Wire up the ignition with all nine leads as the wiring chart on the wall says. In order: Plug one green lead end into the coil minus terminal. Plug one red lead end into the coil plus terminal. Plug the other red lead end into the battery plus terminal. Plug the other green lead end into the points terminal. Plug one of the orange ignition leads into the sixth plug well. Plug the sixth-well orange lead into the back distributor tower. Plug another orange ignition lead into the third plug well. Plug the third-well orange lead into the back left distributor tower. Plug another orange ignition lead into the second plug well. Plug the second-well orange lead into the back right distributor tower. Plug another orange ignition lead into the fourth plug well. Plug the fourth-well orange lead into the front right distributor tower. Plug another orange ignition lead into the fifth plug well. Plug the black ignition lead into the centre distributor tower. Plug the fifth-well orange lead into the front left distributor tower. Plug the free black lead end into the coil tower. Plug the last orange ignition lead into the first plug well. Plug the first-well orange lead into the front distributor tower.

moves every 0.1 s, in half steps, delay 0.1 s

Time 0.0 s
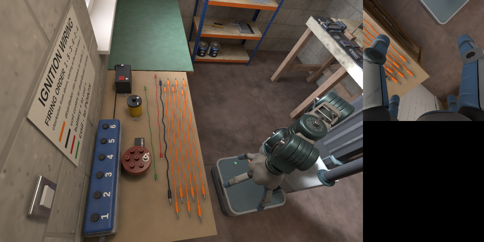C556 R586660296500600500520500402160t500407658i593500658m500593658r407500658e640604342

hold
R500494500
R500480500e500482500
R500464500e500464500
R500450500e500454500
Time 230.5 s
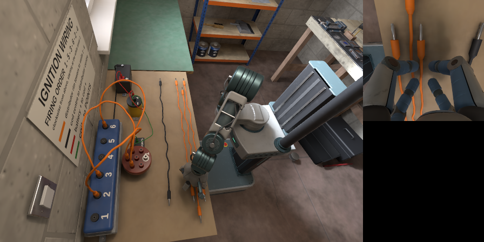C556 R540714309501600499420501560034t500474658i527500657m500526657r474500657e565601356

R499522502
R500518500
R500512500
hold
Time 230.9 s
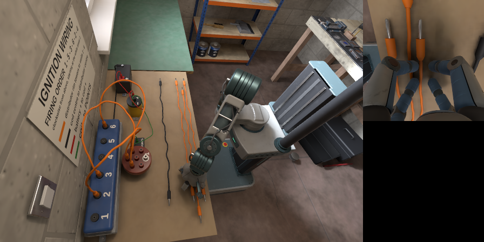C556 R541718310501600500420501560034t500474658i527500657m500526657r474500657e564602355

hold
R506500483
R512498466
R516498457e507512477
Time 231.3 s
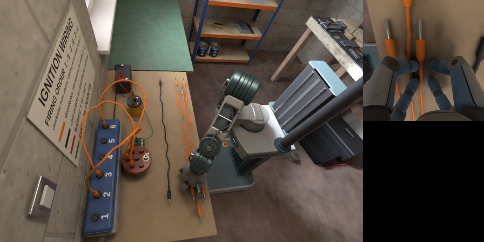C556 R541718308501600500420501560034t500474658i527500657m500526657r474500657e564603353

R515498460
R509502478
R503504488
hold
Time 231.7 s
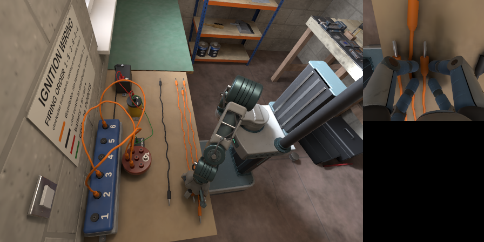C556 R544719301501600500420500560033t500474658i527500657m500526657r474500657e565604349

hold
hold
Rt500505500i495500500m500496500r505500500
hold
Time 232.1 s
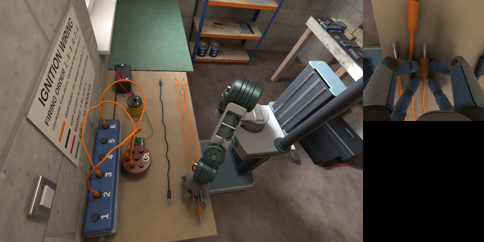C556 R543719301501600500420501560033t500474658i527500657m500526657r474500657e565604349

Rt500505500i495500500m500496500r505500500
Rt500505500i501500500m500495500r505500500
Rt500500499r505500500
Rt500499499m500495500r505500500
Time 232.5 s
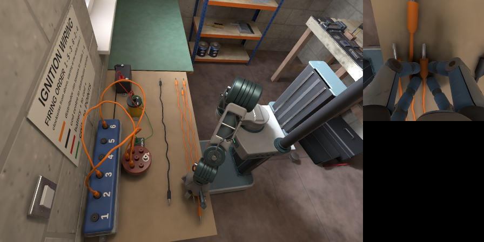C556 R544719301501600499420501560022t500480658i524500658m500521657r480500657e565604349

Rm500495500r505500500
Rm500495500r505500500
Rm500495500r505500500
Rm500494500r506500500
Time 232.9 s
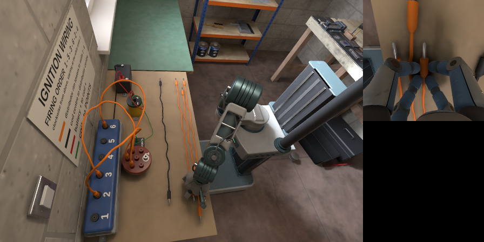C556 R544719301500600500420501560020t500478657i525500658m500517658r485500658e565604349

Rm500493499r507500499
Rm500492499r508500499
Rm500491498r503500498
Rt500502500i495500499m500491496r509500496
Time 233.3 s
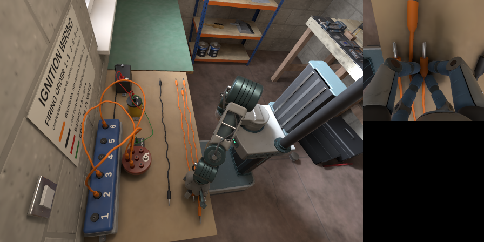C556 R543718301500600500420500560019t500478657i525500658m500516660r486500660e565604349

Rt500510495i483500492m500479487r521500487
Rt500518491i472500485m500468479r532500479
Rt500520489i470500482m500464475r536500474
Rt500518490
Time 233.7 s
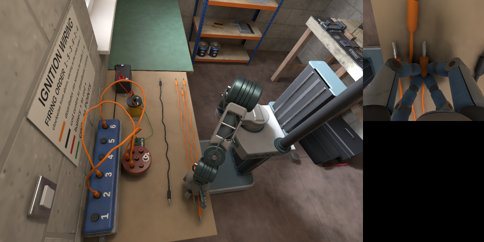C556 R543719301500600500420500560012t500483655i520500656m500514659r488500659e565604349

R500492500499498502500
R499464502496492505500t500514492i476500486m500469479r532500478
R497434507491484509500t500510495i482500490m500474484r526500484
R489410519486470515500t500506497i487500494m500480489r521500488
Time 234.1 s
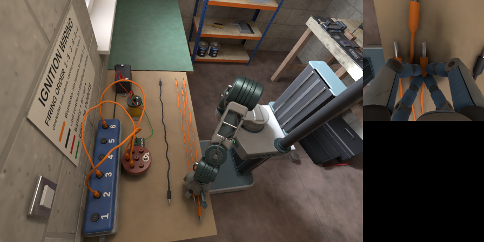C556 R543714301498600498418500557012t500483655i520500656m500514659r488500659e568601354

R479404530482458523500t500503499i493500497m500486493r515500493
R470408543481452526500t500501500i496500498m500489494r512500494
R462420551483452530500t500502499i494500497m500487493r513500493
R457430557484454532500t500504499i492500497m500486493r515500493
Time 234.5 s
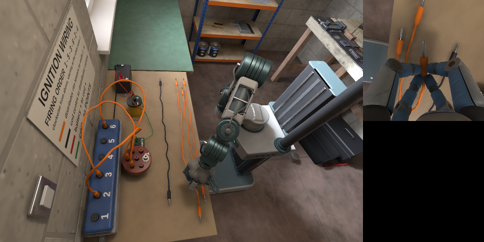C556 R538695308485597482405491531014t500481656i521500656m500514659r487500659e575592377

R452438559487454536500t500505498i491500496m500485492r516500492
R450446562489454537500i490500495m500484491r517500491
R447452563490456540500t500506497i489500495m500482491r519500490
R445456564492458540500t500507496i488500494m500481489r520500489
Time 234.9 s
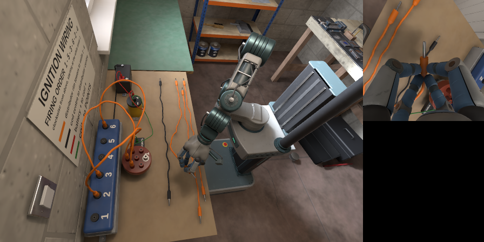C556 R528682320469589466405468502014t500482656i521500656m500514659r487500659e582590398

R442460565494460544500t500508496i486500494m500480489r521500488
R440464564496462545500t500508496i485500493m500479488r522500487
R438468564497462547500t500505498i489500496m500483491r518500491
R437472563499464548500t500502500i495500498m500488494r512500494
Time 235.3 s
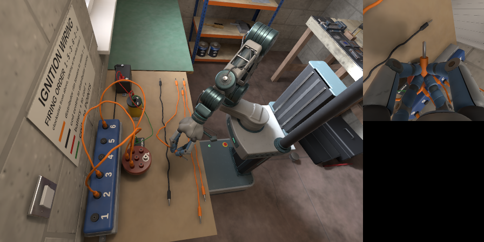C556 R515674332455575451423440479013t500482656i520500656m500514659r487500659e589590411

R437476561500466551500
R436478558500468551500
R436480556502472552500r513500494
R433482552503474555500
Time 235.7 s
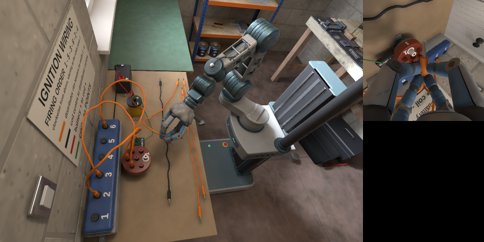C556 R502668345445557439456418464014t500481657i521500657m500514659r487500659e587590415

R434486550504476555500
R432488549505478558500
R432490545505482558500
R432492540507486559500
